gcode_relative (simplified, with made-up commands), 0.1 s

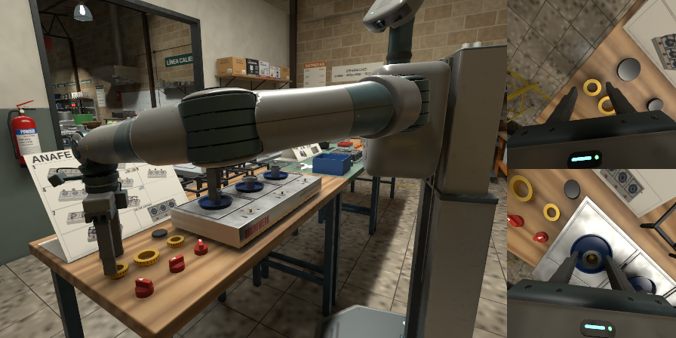R 566 192 110, 0 0 -100, 29 -96 0, 65. L 663 507 43, 0 0 -100, 59 -81 0, 70. Base. Camera 166 920 375, 34 -91 -23, -94 -34 -3

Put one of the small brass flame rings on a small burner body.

T1 G91 G1 X0.2 Y-0.4 Z6.8
T2 G91 G1 X-0.6 Y-0.5 Z-3.1
